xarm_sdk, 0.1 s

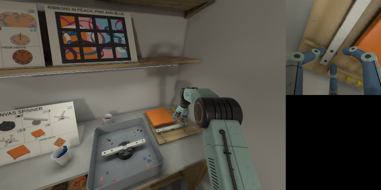R 520 -287 69, 0 -1 -100, 100 -2 0, 49, tips 0 -32 146, 28 16 147, -28 16 146. Base. Camera 69 181 613, 84 -28 -47, -32 -95 0
arm.set_servo_cartesian([519.8, -286.6, 69.2, -180.0, 0.5, 88.6])
arm.set_gripper_position(291)
arm.move_thumb(0.0, -32.1, 146.5)
arm.move_index(27.8, 16.5, 146.7)
arm.move_middle(-28.0, 16.4, 146.4)
base.move(0.0, 0.0, 0.0)

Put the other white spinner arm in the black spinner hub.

arm.set_servo_cartesian([520.2, -287.1, 64.3, -180.0, 0.5, 88.9])
arm.set_gripper_position(290)
arm.move_index(27.8, 16.4, 146.7)
arm.move_middle(-27.8, 16.2, 146.4)
base.move(-0.1, 0.1, 0.0)
